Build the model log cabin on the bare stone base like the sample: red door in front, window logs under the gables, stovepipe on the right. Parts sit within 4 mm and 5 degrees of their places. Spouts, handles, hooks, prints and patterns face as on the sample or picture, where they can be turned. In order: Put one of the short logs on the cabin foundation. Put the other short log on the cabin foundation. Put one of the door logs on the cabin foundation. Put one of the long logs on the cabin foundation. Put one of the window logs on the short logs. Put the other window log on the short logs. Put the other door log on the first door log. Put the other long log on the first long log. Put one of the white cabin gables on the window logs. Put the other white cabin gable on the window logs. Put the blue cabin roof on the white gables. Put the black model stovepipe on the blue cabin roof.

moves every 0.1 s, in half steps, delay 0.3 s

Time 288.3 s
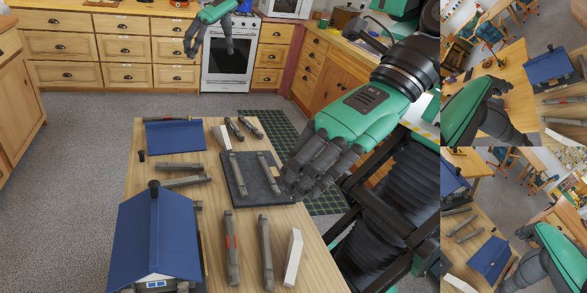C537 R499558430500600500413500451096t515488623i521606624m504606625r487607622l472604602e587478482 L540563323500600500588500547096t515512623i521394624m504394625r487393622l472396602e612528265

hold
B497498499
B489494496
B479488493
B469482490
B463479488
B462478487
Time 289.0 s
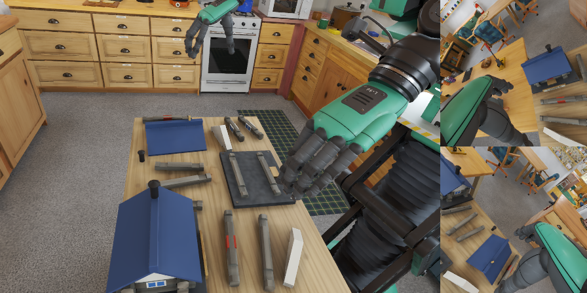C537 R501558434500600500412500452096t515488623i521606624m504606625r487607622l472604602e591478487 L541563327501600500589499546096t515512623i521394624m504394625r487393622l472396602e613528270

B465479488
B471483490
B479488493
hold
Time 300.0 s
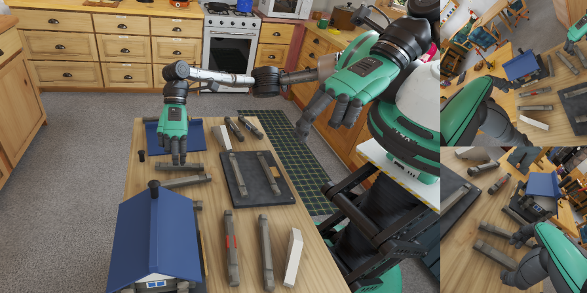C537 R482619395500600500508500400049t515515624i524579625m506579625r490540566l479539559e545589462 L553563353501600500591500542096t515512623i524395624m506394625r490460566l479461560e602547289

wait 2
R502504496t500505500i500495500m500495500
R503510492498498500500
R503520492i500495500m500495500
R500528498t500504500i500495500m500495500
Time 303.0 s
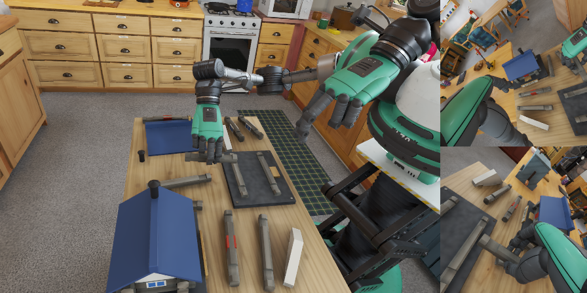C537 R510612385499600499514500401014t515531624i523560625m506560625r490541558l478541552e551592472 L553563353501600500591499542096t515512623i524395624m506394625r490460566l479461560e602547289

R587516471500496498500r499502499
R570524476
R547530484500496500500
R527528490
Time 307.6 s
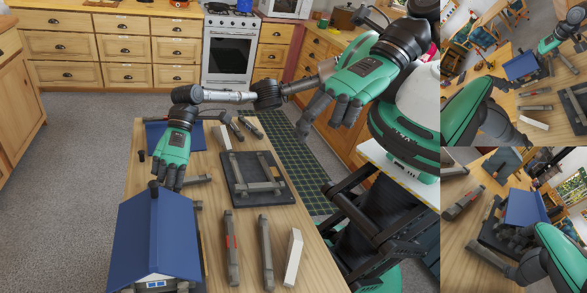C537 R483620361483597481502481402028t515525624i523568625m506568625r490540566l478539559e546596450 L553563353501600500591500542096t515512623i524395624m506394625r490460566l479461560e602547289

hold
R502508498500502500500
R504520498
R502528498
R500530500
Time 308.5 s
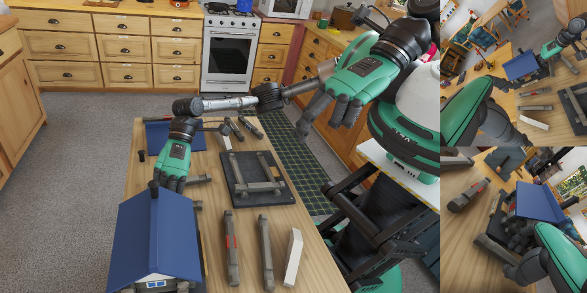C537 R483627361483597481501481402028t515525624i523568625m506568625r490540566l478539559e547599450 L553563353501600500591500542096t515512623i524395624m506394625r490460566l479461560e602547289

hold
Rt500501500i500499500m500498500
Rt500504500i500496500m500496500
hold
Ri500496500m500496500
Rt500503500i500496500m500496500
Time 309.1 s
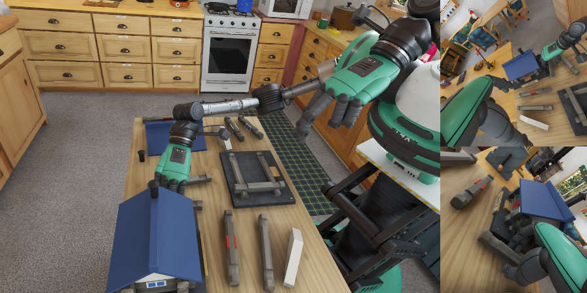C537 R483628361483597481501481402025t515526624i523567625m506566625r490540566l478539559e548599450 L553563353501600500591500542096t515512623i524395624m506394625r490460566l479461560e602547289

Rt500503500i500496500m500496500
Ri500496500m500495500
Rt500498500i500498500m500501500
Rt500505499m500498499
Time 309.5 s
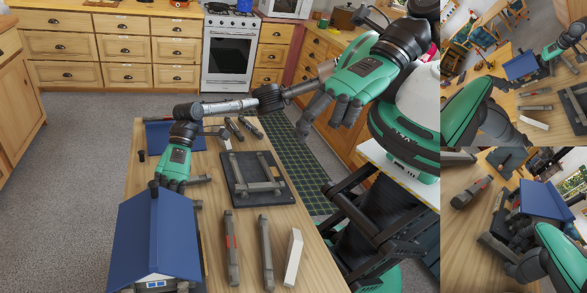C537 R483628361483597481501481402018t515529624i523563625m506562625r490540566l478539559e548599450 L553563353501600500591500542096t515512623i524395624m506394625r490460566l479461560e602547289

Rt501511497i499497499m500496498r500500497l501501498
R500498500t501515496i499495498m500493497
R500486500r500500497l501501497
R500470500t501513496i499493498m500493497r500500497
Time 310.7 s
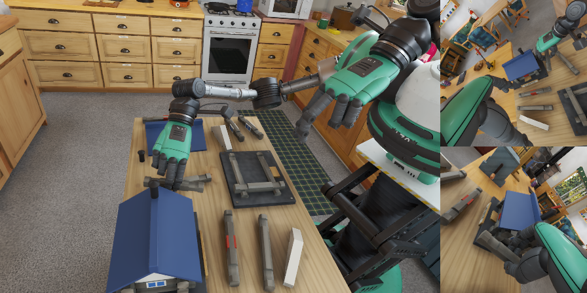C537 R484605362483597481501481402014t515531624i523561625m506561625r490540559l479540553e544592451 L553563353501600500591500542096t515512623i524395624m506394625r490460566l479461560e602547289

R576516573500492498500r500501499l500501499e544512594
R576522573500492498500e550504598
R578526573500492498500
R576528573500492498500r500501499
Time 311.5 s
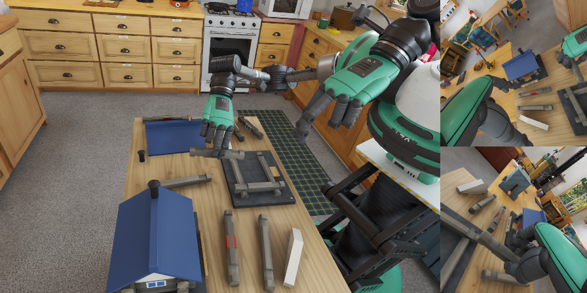C537 R511606387484596479510480402014t515531624i523561625m506561625r490542556l478542551e562590486 L553563353501600500591499542096t515512623i524395624m506394625r490460566l479461560e602547289

R556532549e572532526
R546538546502496500500e571544514
R533538535502496500500e555534509
R520532522
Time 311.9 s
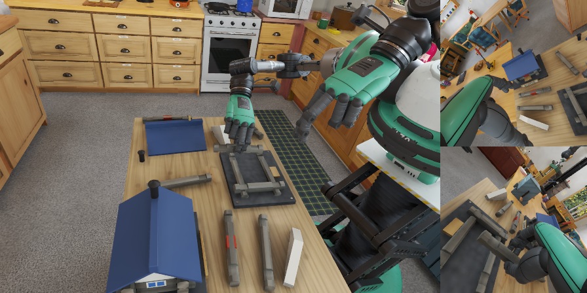C537 R526612401486596478516480403014t515531624i523561625m506561625r490542556l478542551e577588498 L553563353500600500591500542096t515512623i524395624m506394625r490460566l479461560e602547289

R511522511
hold
hold
R498506502504496498500
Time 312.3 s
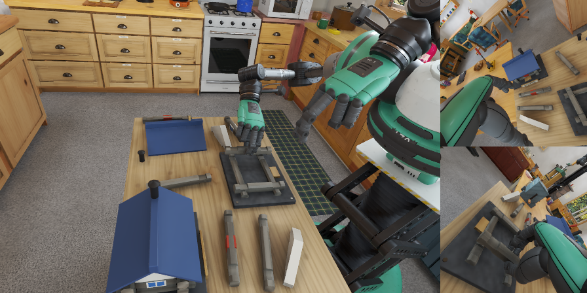C537 R531619407486597478517481403014t515531624i523561625m506561625r490542556l478542551e586594499 L553563353501600500591500542096t515512623i524395624m506394625r490460566l479461560e602547289

R498514502508492497500
R498520502506494497500
R500522500
R502518500
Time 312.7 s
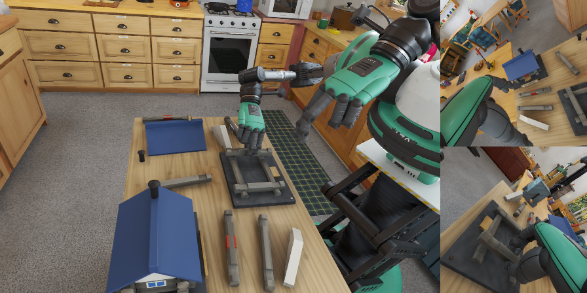C537 R531620407487597480519482403014t515531624i523561625m506561625r490542556l478542551e584592499 L553563353500600500591500542096t515512623i524395624m506394625r490460566l479461560e602547289

R502512500
hold
hold
hold
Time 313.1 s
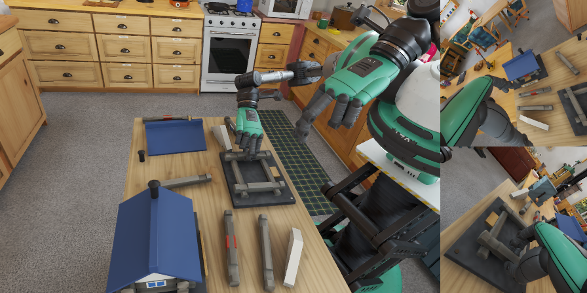C537 R531625407489598481521484403014t515531624i523561625m506561625r490542556l478542551e584593499 L553563353500600500591500542096t515512623i524395624m506394625r490460566l479461560e602547289

R500502500t500507498i500497499m500497499 L495508494500506500500t500495501i500509501m500506500e513496487
Rt500501500i500499500m500499500 L487520485500512500500t500489501i500514501m500511500e528490474
Rt500499500i500501500m500501500 L482536476500516500500t500489501i500514500m500512500e539492465
Rt500498500i500502500m500502500 L480552474500518500500t500487500i500511500m500512500e539508463
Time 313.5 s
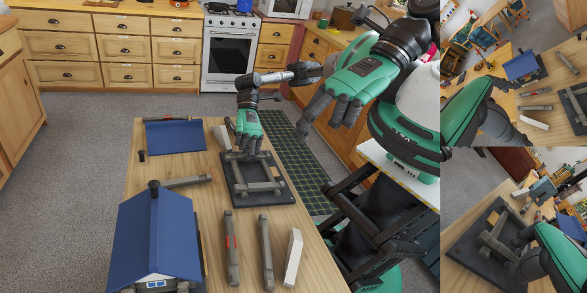C537 R531625407489598481521484403014t515531624i523561625m506561625r490542556l478542551e584593499 L552563353501600500591500541096t515511623i524397625m506395625r490460566l479461560e603547288

R500498500t500498500i500503500m500502500 L474568470500520500500t500488500i500512500m500512500e535536463
R500492500t500497500i500503500m500503500 L473578468502524500500t500487500i500506500m500512500e535550465
R500480500t500492500i500509500m500509500r500500503l501498502 L471586465502524500500t500494500i500505500m500510500e537558467
R500466502t500490500i500511500m500512500r500499504l501498503 L471588463500524502500t500496500i500503500m500505500e536562473
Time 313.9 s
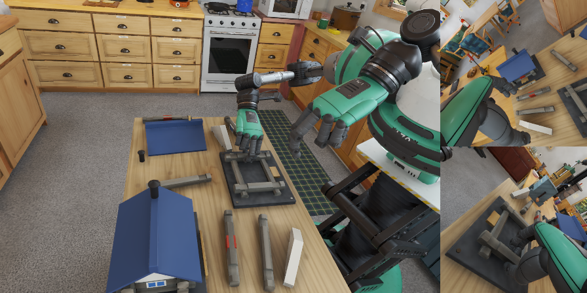C537 R531625407489598481521484403019t515529624i523563625m507563625r490542556l478542551e584593499 L548574347501600499596500529068t515496624i524414625m506411625r490460566l479461560e610549281

R491448507i500510500r500497504l501498505 L473588466500524502500t500497500m500503500
R479440514502500500500r500499505l500499504 L473590468500524502500
R455440530504500500500 L472588470502522500500t500492499i500504499m500504499r500500498l500500498
R436448547504500502500r500500504l500500502 L474586472502520500500t500499500i500501500m500501500r500500499l500501500
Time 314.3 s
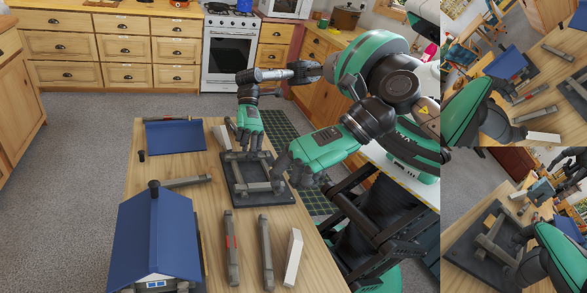C537 R530617408488598481521484403041t515519624i523575625m507575625r490540560l479539555e583591499 L541595339501600500600499508052t515487624i524420625m506420625r490460566l479461560e618561275

R423456556504498502500l500500502 L484578479500514502500r500500501l500500501
R417464559506498502500 L491568487500508502500r500500501l500500501
R415472561506500502500r500500501l500500502e462436501 L496554496t500501500e508516499
R414476563506500502500e464436499 L498540498
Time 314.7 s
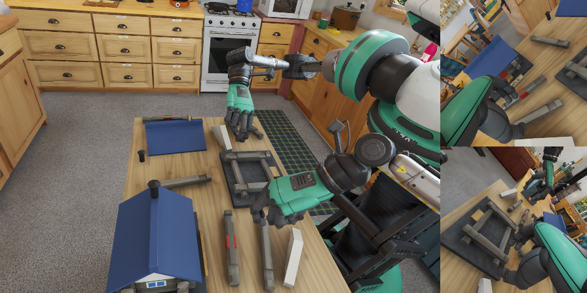C537 R518607416487598484521487403042t515518624i523576625m507575625r490540565l478539558e576585499 L537611334501600500600499496048t515485624i524422625m506422625r490460565l479461559e623570273

R414478565506500502500e461468485 L500522500
R414480563506500502500e456506468
R417484561506500502500
R415490561506500502500
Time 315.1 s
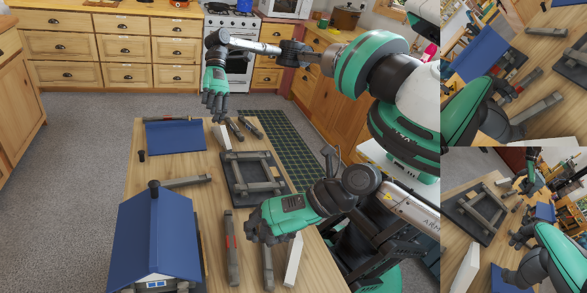C537 R500602430486598488522491403043t515518624i523576625m507575625r490540565l478539560e568574498 L537620334500600500600500495049t515486624i524421625m506422625r490460566l479461560e624573273

R415504559508500503500
R417522555508500503500
R428546550506498502500
R436564545506498502500
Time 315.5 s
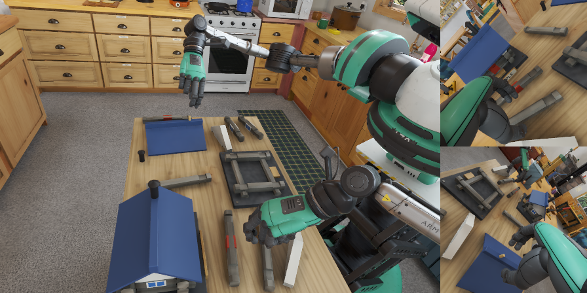C537 R480601445485598492522495403043t515518624i523576625m507576625r490540566l478539560e557578488 L537620334500600500600500495049t515485624i524421625m506422625r490460566l479461560e624573273

R447570536506500502500
R457566529506500502500
R472558518
R483546511
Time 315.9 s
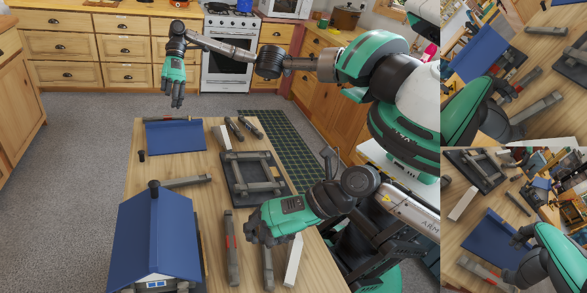C537 R468611453484599494523497403043t515518624i523576625m507576625r490540566l478539560e547577476 L537620334500600500600500495049t515486624i524421625m506422625r490460566l479461560e624573273

R492528503
hold
hold
R500500500
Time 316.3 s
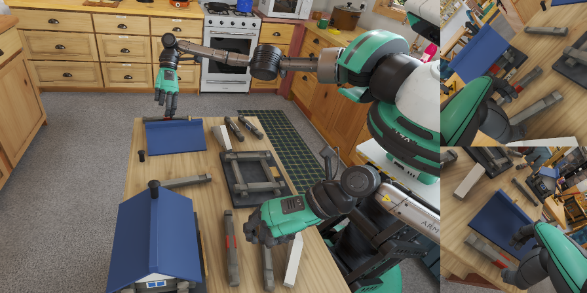C537 R464621456484599495523499403043t515518624i523576625m507576625r490540566l478539560e543575470 L537620334500600500600500495049t515486624i524421625m506422625r490460566l479461560e624573273

hold
hold
R500508500t500502500i500498500m500498500
R498518500t500504500i500495500m500495500
R498526500t500504500
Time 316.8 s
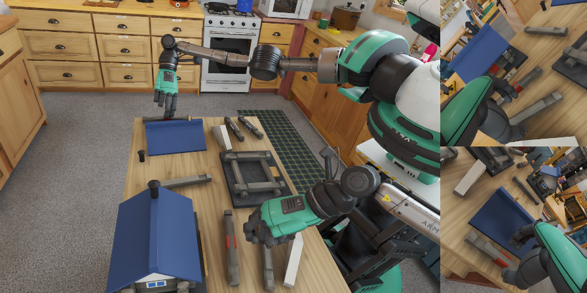C537 R464621456483599496523500403042t515518624i523576625m507575625r490540566l478539560e543575469 L537620334500600500600500495049t515486624i524421625m506422625r490460566l479461560e624573273

R500526500502500502500t500504500i500495500m500495500
R500524500t500503500i500495500m500495500
R500518502t500503500i500495500m500495500
R500510500t500503500i500495500m500495500
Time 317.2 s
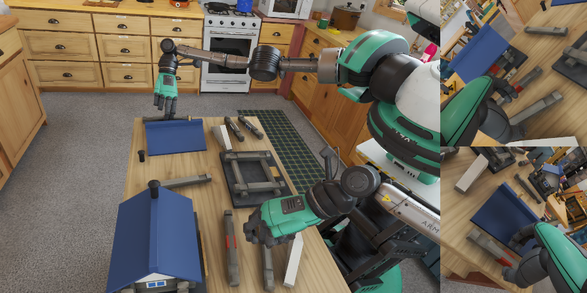C537 R463626456483598496523500403034t515522624i523571625m507570625r490540566l478539560e543576468 L537620334500600500600500495049t515486624i524421625m506422625r490460566l479461560e624573273

Rt500503500i500495500m500495500
Rt500504500i500495500m500495500
Rt500504500i500495500m500495500
Rt500504500i500495500m500495500
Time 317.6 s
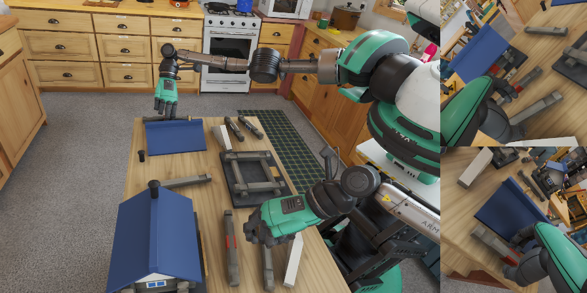C537 R463629456483598496523501403024t515525624i523565626m507564625r490540566l478539560e543577468 L537620334500600500600500495049t515486624i524421625m506422625r490460566l479461560e624573273

Rt500504500i500494500m500495500
Rt500499500i500496500m499500500
Rt500506499i500498499m500498499
R500498500t501512497i499496498m500496498r500500498l501500497
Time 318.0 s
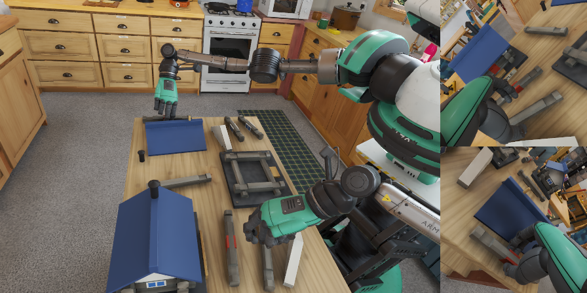C537 R463629456483598496523501403016t515528624i524559626m507559626r490540566l478539560e543577468 L537620334500600500600500495049t515486624i524421625m506422625r490460566l479461560e624573273

R500486500t501517495i499495497m500494497r500500497
R502470498t501515496m499493497
R511452493498496500500t501515496i499492498m499492497r500500497l501501497
R521440486500490500500r500500497
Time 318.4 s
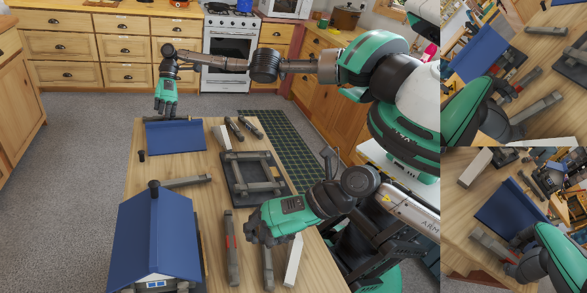C537 R463627456483598496523501403014t515530624i524559625m507559625r491540563l479539557e543577468 L537620334500600500600500495049t515486624i524421625m506422625r490460566l479461560e624573273

R534428477500482500500t501514496
R547422466500476500500i498492497r499500497l500500498e515496533
R558422457500470498500e516494529
R564428453500466498500e514494523
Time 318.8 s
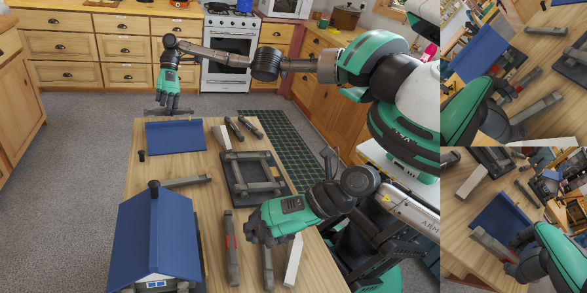C537 R468614452483598495532501405014t515529624i524559626m506559626r491540560l479540554e546577473 L537620334500600500600500495049t515485624i524421625m506422625r490460566l479461560e624573273

R568442449498462498500r500501498l500501498e514492523
R573456448498462498500e516486527
R575478446498462498500e516490525
R573492444498460498500e513498517
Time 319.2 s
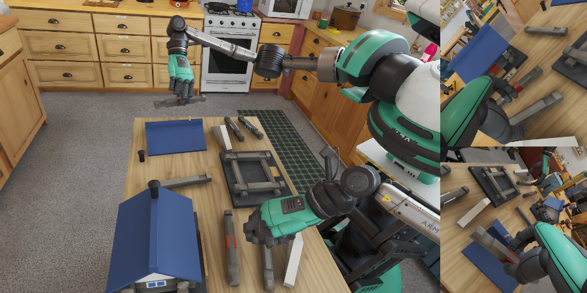C537 R480601444484598492552501414014t515529624i523558626m506559626r490540558l479540553e549576479 L537620334500600500600500495049t515485624i524421625m506422625r490460566l479461560e624573273

R573506444498460498500r500501499l500501499e509504511
R573512446498460498500e509500511
R573514446498462498500e507500509
R573516446498462498500r499502499e502506500
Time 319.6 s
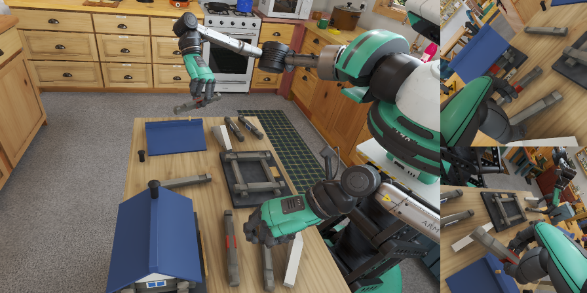C537 R498599430488598487576501435014t515529624i523558626m506559626r490541557l478541551e553575484 L537620334500600500600500495049t515486624i524421625m506422625r490460566l479461560e624573273

R571518444498460500500
R571516444500460500500
R573516444500462498500e491510487
R573516444498462498500e489504485
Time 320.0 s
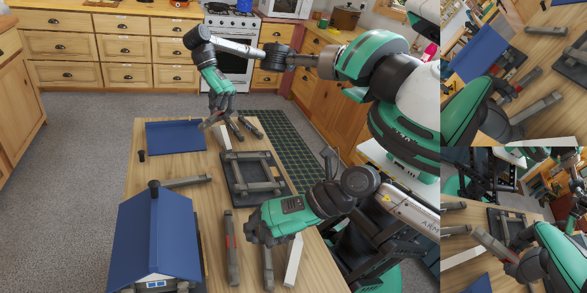C537 R513603419492598484591501459014t515529624i523558626m506559626r490543556l478542551e554576484 L537620334500600500600500495049t515486624i524421625m506422625r490460566l479461560e624573273

R571516446498462498500e486510477
R571516446500462500500e484508473
R573520446500462500500e481508468
R571522446498462498500e479504466
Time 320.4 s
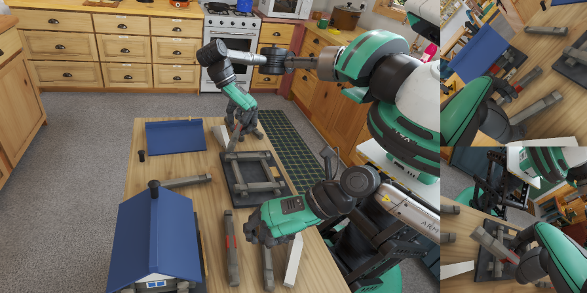C537 R527606409497598483598500482014t515529624i523558626m506559626r490543556l478542551e551578481 L537620334500600500600500495049t515485624i524421625m506422625r490460566l479461560e624573273

R562528453498466498500e481504468
R549532462500474500500e486510471
R534532475500482500500e494516477
R519528486500490498500e497514486
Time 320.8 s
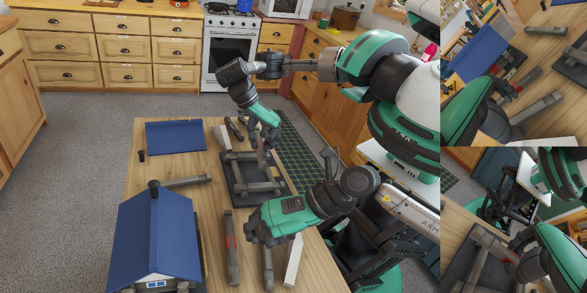C537 R541611398501598483600500509014t515529624i523558626m506559626r490543556l478542551e547579474 L537620334500600500600500495049t515485624i524421625m506422625r490460566l479461560e624573273

R508518495
hold
R500498500498500500500
hold
